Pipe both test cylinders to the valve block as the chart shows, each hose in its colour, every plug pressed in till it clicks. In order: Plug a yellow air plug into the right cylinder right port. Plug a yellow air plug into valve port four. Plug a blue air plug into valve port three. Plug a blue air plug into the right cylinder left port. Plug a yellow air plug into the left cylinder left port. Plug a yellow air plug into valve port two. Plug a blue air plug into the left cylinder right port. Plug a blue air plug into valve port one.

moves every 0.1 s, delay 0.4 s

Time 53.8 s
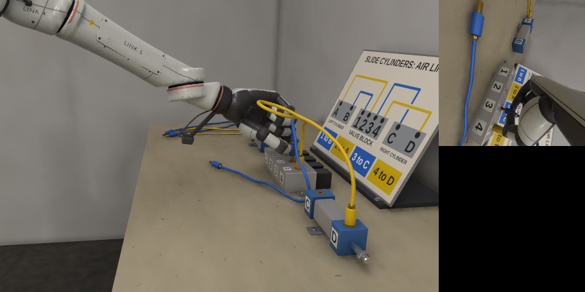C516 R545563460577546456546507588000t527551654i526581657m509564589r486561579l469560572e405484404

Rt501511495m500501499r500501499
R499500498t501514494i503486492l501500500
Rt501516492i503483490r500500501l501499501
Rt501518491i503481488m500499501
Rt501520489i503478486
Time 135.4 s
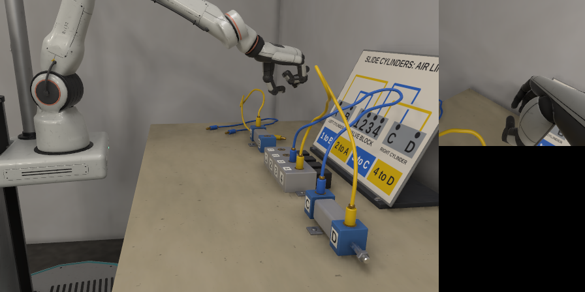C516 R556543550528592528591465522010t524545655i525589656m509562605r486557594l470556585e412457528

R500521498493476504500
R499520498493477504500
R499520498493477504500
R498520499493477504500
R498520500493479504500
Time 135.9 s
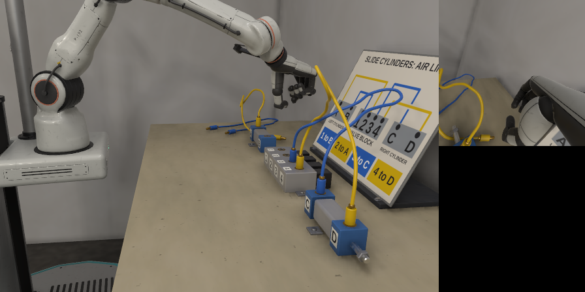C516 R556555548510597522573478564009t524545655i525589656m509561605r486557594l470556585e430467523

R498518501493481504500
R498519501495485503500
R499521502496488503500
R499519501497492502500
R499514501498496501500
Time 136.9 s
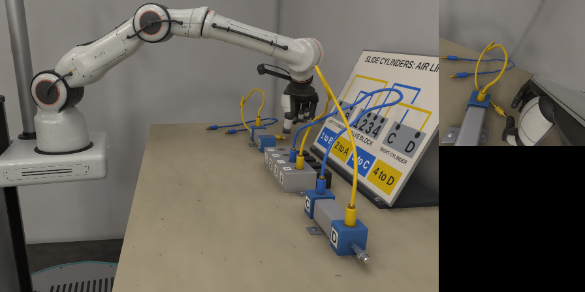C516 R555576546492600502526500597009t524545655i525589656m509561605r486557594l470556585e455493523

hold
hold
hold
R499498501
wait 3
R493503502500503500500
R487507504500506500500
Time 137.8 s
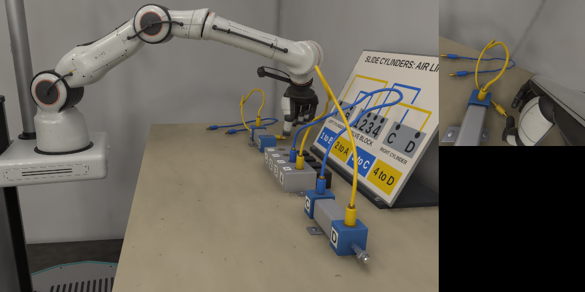C516 R555578547492600502526500597009t524545655i525589656m509561605r486557594l470556585e456493523

R484507505500505500500
R486505504
R491503503500501500500
hold
hold
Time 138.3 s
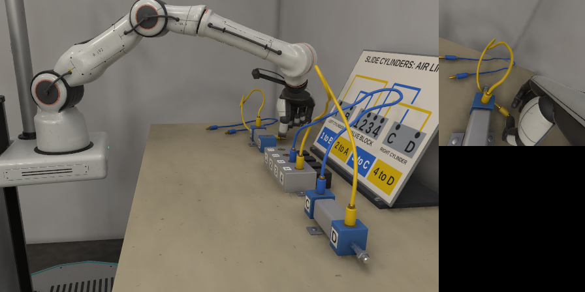C516 R551580548492600502531500595009t524545655i525589656m509561605r486557594l470556585e453489523

hold
hold
R500501500
R500503500
R500505500
R499504500
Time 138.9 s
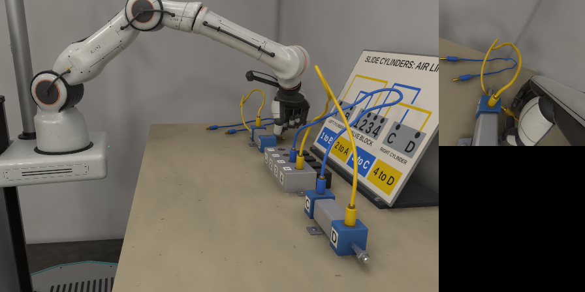C516 R549581549492600502533500595009t524545655i525589656m509561605r486557594l470556585e450486524

R499504500
hold
R499499500i500499501
hold
Rt500503499i500498499m500500498r500500498l500500499
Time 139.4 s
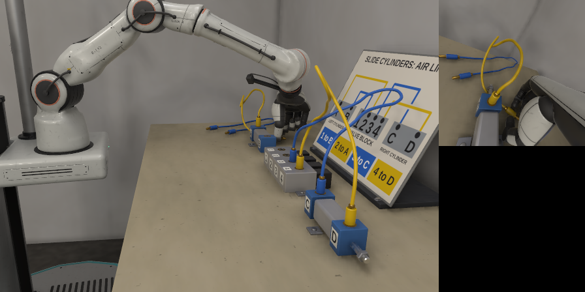C516 R549583549492600503533500595009t524545654i525589656m509561605r486557594l470556585e451487524

Rt501506498i501495498m500499495r500500496l500500496
Rr500500496l501500496
Rm500500495r500500496l501501496
Rm500500495r500500496l501501496
R499499500500500499500t500505498i500495498r500500496
R499499501499500499500t501512495i502488495m500500496r500501496l500500497
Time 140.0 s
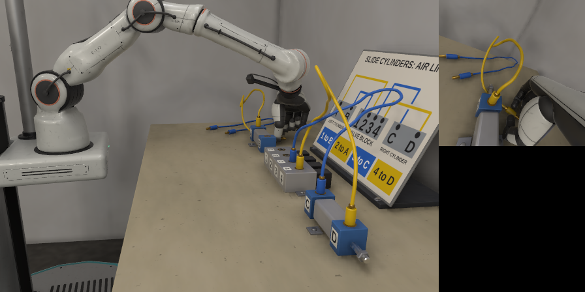C516 R549583549492600502533500595003t525549653i525586655m509561602r486557591l470556582e451487524

Rt502518492i503483492m500501496r500501496l500501497
R499500500m500501496r500501496l500501497
Rt502519492i503483491m500501497r499501497l500501497
Ri503482491m500501497r499501497l500501498
Rm500502498r499502498l500501498
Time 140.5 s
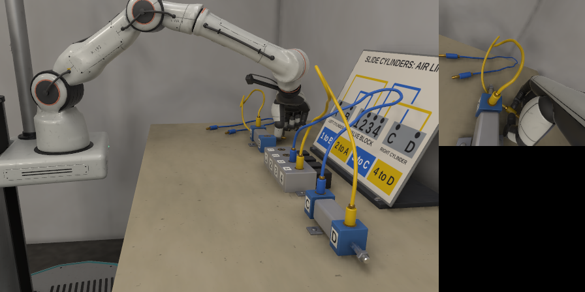C516 R549583549492600502533501595000t525552652i526582654m509561594r486558584l470557576e451486524

R499500500m500502498l500501499
hold
Rt503518491r500502499
hold
hold
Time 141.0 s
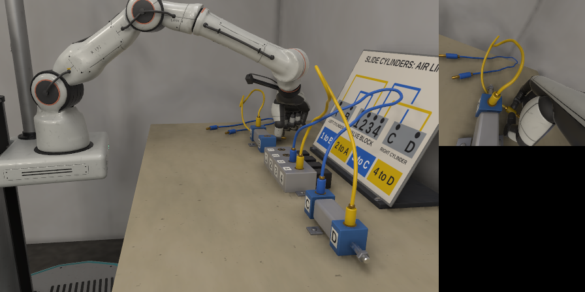C516 R549583549492600502533501595000t525553653i526582655m509564589r486560580l469559573e451486524

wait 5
R503497502500498499500
R507495506500497499500
R510493513500495498500
R511493520499493497500
R510494528499491495500
R508497533499490494500
R506499535499489494500
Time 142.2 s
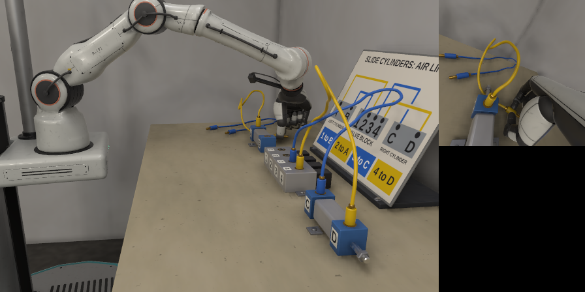C516 R552582552494600501528500596000t524553653i526582655m509564589r486561580l469559573e453489525

R505499535499488495500
R505499534500488495500
R505499533501489495500
R505500529501490495500
R506501524500492496500
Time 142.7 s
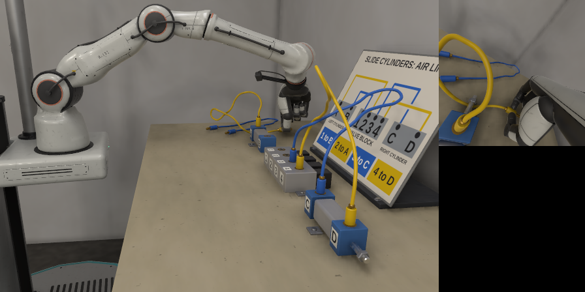C516 R557581569503600498508502600000t524553653i526582655m509564589r486561580l469559573e457495533

R506502518501494497500
R506502514501496497500
R505502509501497498500
R503501506
hold
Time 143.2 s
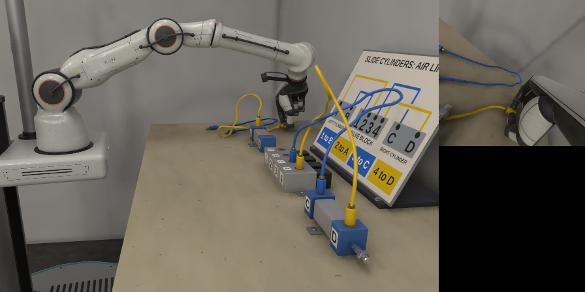C516 R561581583510599499492502600000t523553653i526582655m509564589r486561580l469559573e460502539

hold
hold
hold
hold
hold
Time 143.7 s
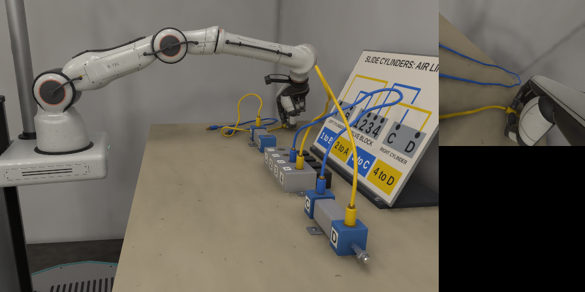C516 R563582587512599501488501599000t523553653i526582655m509564589r486561580l469559573e463508541

R500499499
hold
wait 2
Rt506518491i504482489
hold
hold
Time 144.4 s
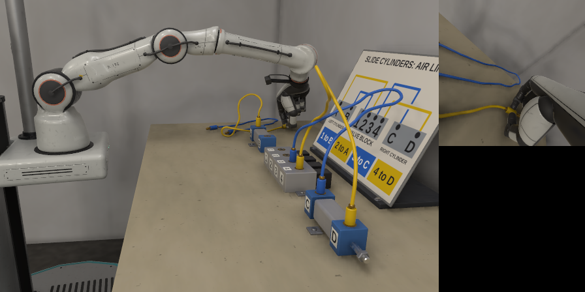C516 R564582587512599501488501599000t523553653i526582655m509564589r486561580l469559573e463508541

hold
Ri491484490
Rt507518491
hold
Rt508518491i493482489
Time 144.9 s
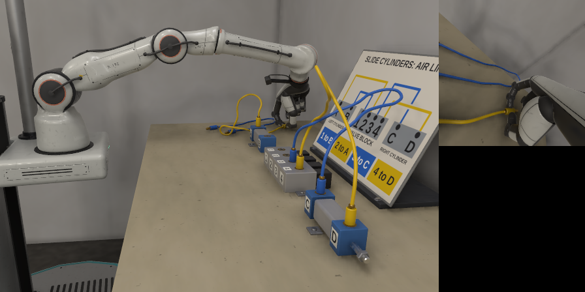C516 R564582587512599501488501599000t523554653i539579654m509564589r486561580l469559573e463508541

hold
Rt509519490
R499501500t507516492i498482489
Rt502507497i499493496
Rt499500500i502499500
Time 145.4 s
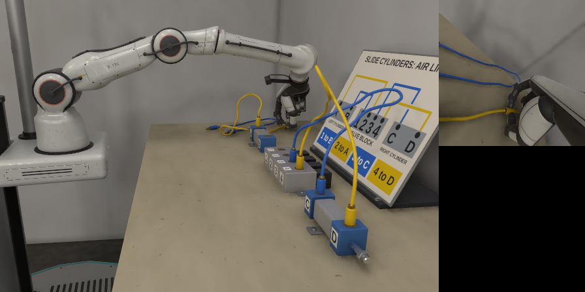C516 R564582587512599501488501599000t523554653i533581655m509564589r486561580l469559573e463508541

Rt499500500i505501500
Rt499499500i502501500
Rt500498500i501502500
Rt500494500i499504500m500499503r500499502l500499502
R499499499t501491500i498508500m500499508r500496505l501497504
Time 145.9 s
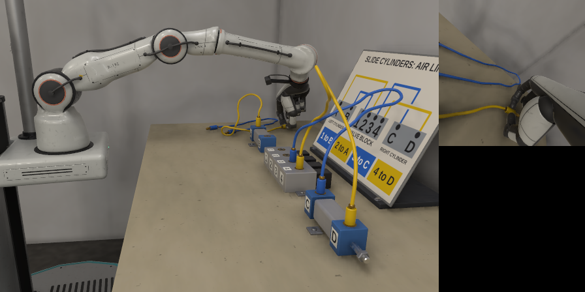C516 R564582587512599501488501599000t524552654i531582656m509564589r486561580l469559573e463508541

Rt501490501i495509500m500499508r500497509l501497508
Rt501496501i495504501m500500509r500499506l500499505
Ri497500501m500499508r500500504l500499503
Rt500502500m500499507r500500503l501500502
R499497500i499498500l501500502
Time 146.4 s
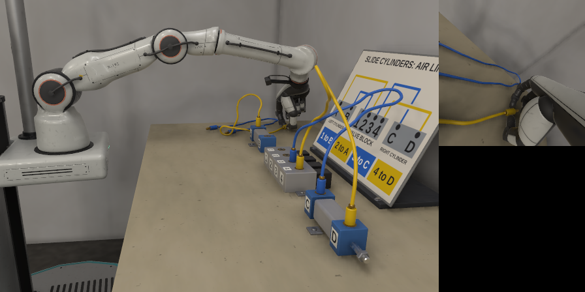C516 R564583587512599501488501599010t524544654i530589656m509563595r486558583l469557575e463508541

R498493499i498499500r500500503l501500502
R498488499r500500503l500500503
R497483499r500500503
R496480500
R496482500
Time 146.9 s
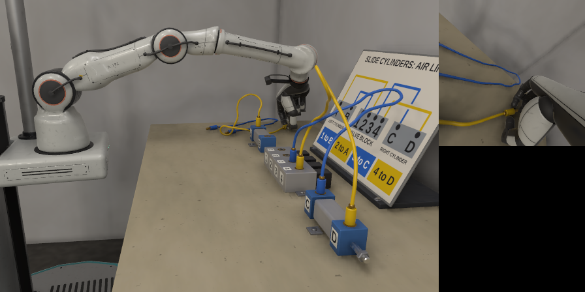C516 R564582587512599501488501599012t524543655i526590657m509562605r486558590l470556581e463508541

R496485499
R497492499
hold
hold
R498496499501504501500t500501500i500498500
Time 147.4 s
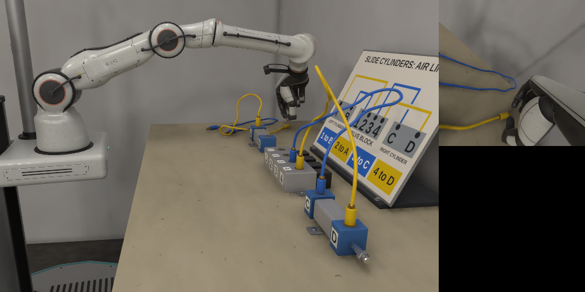C516 R562573587513599501488501599012t524543655i525590657m509562605r486558594l469556584e461504541

R498492499503508502500i500498499
R498490498505513503500t501504498i501495498m500500497r500500497l501500498
R499493498506518504500t500501500i500499500m499500500r500499500l501500500
R499494497507523505500t500503499i500497499m500500499r500500499l501500499
R498495497508525505500t500499501i500502501m500500502r500500502l500500502
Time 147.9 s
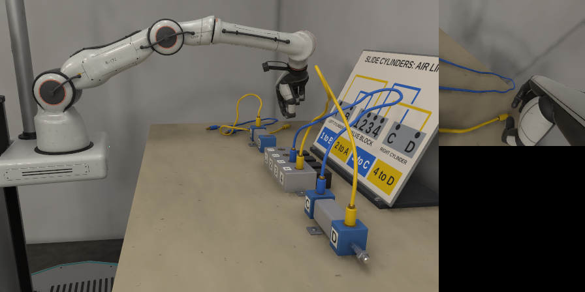C516 R562571587511599501492500600011t524543655i525590657m509562605r486558594l469556584e460502541

R498495496508526504500
R497495496508526504500
R497497495508526504500
R497501495507526504500
R497503495507527504500
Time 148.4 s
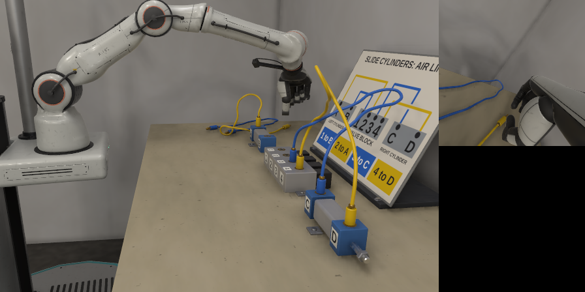C516 R561568587504599511531488594008t525546654i525588656m509561604r486557593l470556584e453489538

R497504496507527503500
R497504497507526503500
R497504497507526503500
R497504497507526503500
R497504497507526503500
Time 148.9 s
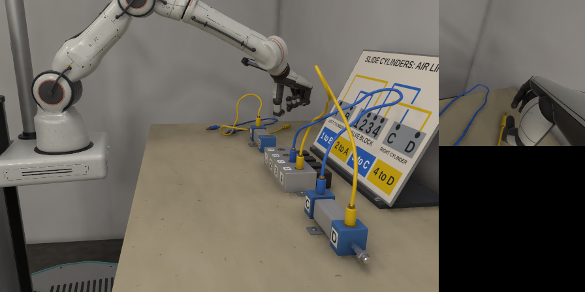C516 R560569585505597525577480561009t525545655i525589657m509562605r486557594l470556585e440474536

R497505498507526503500
R496505498507527504500
R496505498507527504500
R496504498507526503500
R496506499507526503500
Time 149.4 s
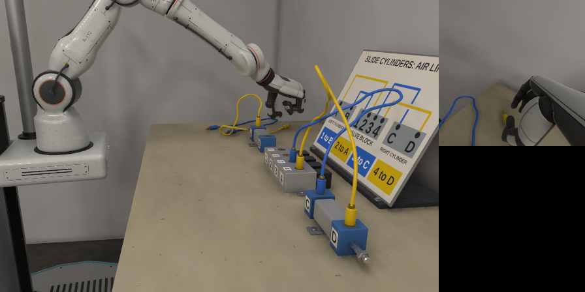C516 R559571584512593535596480519009t525545655i525589657m509562605r486557594l470556585e433468538

R496506499507525502500
R495506498507524502500
R495505498506521502500
R496505499505517502500
R497505499505514502500
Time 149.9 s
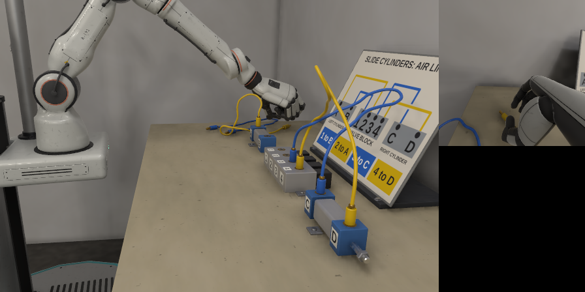C516 R559573584525588540594488467009t525545655i525589657m509562605r486557594l470556585e428465542

R498505499504511502500
R498504499502507501500
R498503499501504501500
R499502499
R499501499
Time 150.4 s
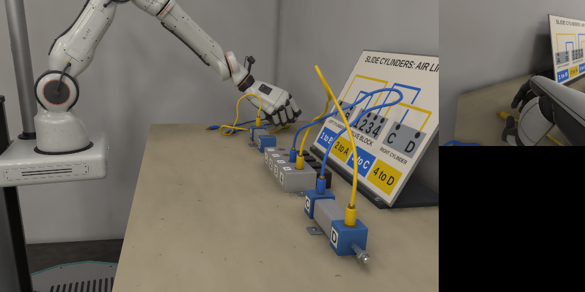C516 R558576583536584541577497437009t525545655i525589657m509562605r486557594l470556585e427466547

hold
R499499499
hold
R499499499500501500500
R498501499
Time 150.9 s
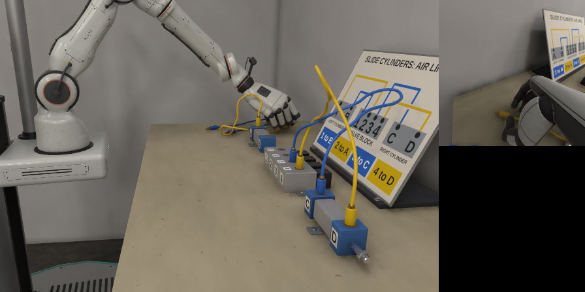C516 R558577583537584540574499433009t525545655i525589657m509562605r486557594l470556585e427466548

R497503499500502500500
R500504502
R504505506
R507507507
R507509507
R505507505
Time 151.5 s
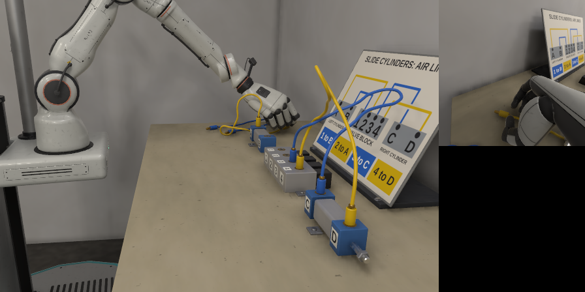C516 R557578582538584539573499431009t525545655i525589657m509562605r486557594l470556585e427466548

R502504503
R500501501
hold
Ri499499500
Rt500503500i500497500
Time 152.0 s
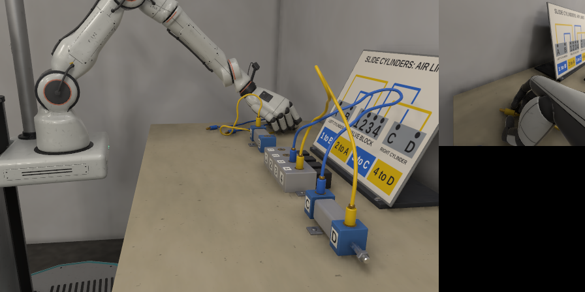C516 R561583586538584539572499431009t525545654i525589657m509562605r486557594l470556585e432470551

Rt499505500i500495500
hold
Ri500495500
Rt500502500i501495500
Ri500499500
Rt500502499i501497498r500500499l501500499
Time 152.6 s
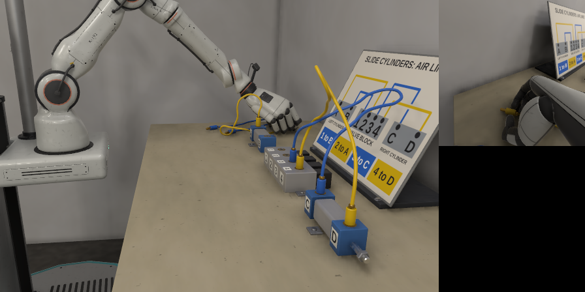C516 R561583586538584539572499431006t525547654i525586656m509562605r486557594l470556585e432470551

Rt501510495i502490494m500500496r500500496l501500497
Rt502519490i504480489l501500496
Rm500500495r500500496
Rt501514494i502486493m500500495r500500496l501501496
Rt501510496i502490496r500500496
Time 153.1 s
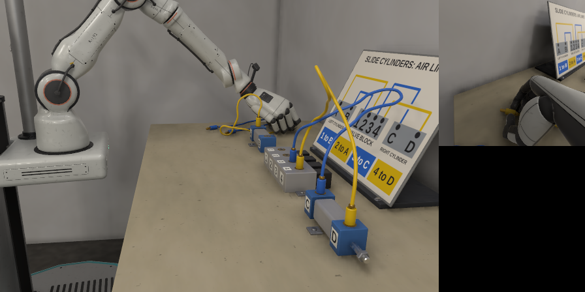C516 R561583586538584539572499431001t525550654i526583657m509562605r486557594l470556585e432470551

Rt500508497i501492497m500500496r500500496l501501497
Rm500500496r500501496l500501497
Rm500500496r499501496l500500497
Rt501511495i502489494m500500496r499501496l500501497
Rt502514494i503486493m500501496r499501497l500501497
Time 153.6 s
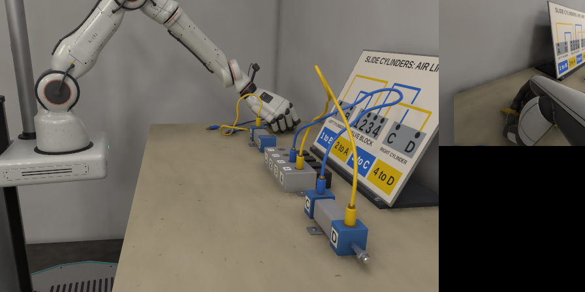C516 R561583586538584539572499431000t525551654i526581656m509562597r486557587l470557578e432470551

Rt501516493i503484492r500501497
Rt501512495i502488494m500501497r500502497l500501498
R499499500m500502498
R497496504500499500500t502514494i503486493r499502499
R493492508499498501500t502516493i503484492m500501500r499502499
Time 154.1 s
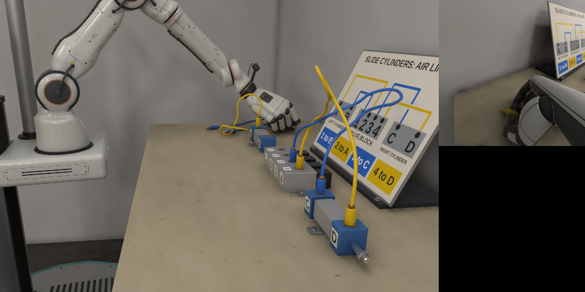C516 R561583586538584539572499431000t525551654i526581656m509562592r486558582l469558574e432470551

R488488513498496502500t501512495i502488494m500500499l500501499
R482487517496495504500t501511496i502489495l500500499
R475489519494493505500t501513494i502487493m500499500
R469492519493491506500t502515493i503485492m500500501l501499500
R465493516491490508500t502518491i503483490l501500501
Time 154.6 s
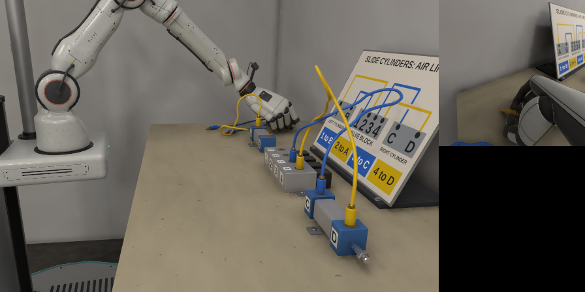C516 R559581588537584539573499432000t525551654i526580656m509564588r486560579l469559572e431470551

R463493513490489508500t503520490i504481489
R461491510489487508500t503522489i504480488
R461489505488487508500
R462487500487486508500t503521489
R463486497486486507500
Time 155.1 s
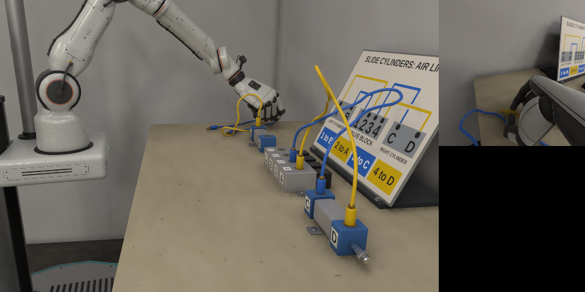C516 R543576598522592531583499444000t524551654i526580657m509564589r485561579l469560572e420463552

R464485492486486506500
R465483489486485506500
R467482485485485505500
R469482483485486504500
R473484481486488504500
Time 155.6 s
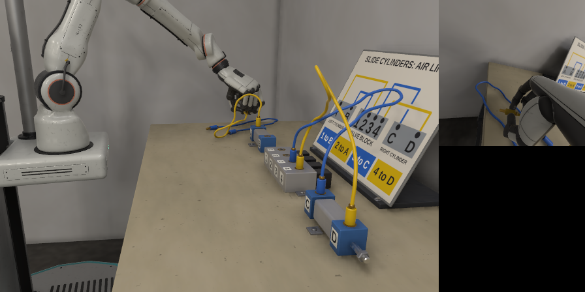C516 R521571599506599511594498466000t524551654i528580657m509564589r485561579l469560572e408457549

R478485479487489503500
R482487480489491502500
R485489482490493501500
R490492485492495501500
R493495488495497501500
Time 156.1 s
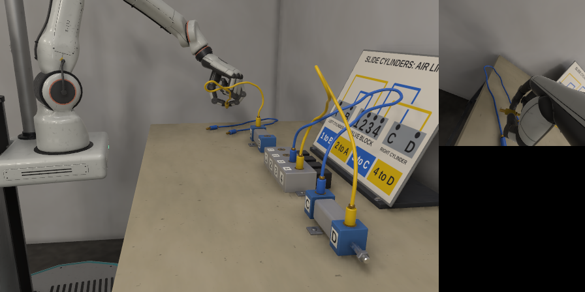C516 R506562590500599488599499489000t524551654i528580657m509564589r485561579l469560572e397453543

R497497493497498501500t503520490i502481489
R499498497t503515492i501485491m500500499r500501499l500500499
Rt502511494i500489494m500501498r500501498l500501499
Rt502509495i501491495m500500499r500501499l500500499
Rl501500500
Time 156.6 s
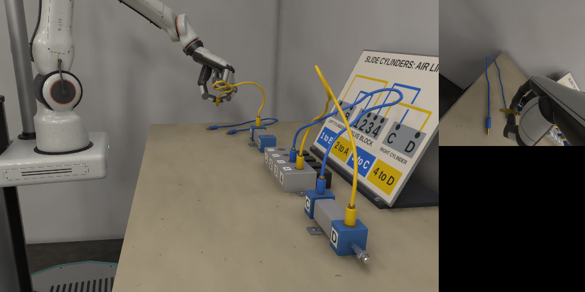C516 R499557581501596472600499502000t524551654i528580657m509564589r485561579l469560572e390452538

Rm500499501r500500501l501499501
hold
hold
hold
R496496492497498500500
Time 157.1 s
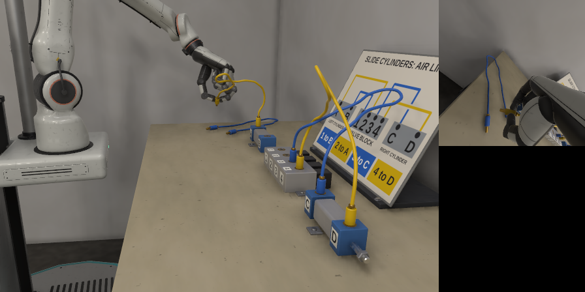C516 R499557581501596471600500503000t525551654i526580657m509564588r486562578l468560571e390452538

R492493483494496500500
R489490474490494499500
R488489467487494499500
R489490459485494498500t502511496i502490495m500500501
R493491452483493498500t502513494i502488493
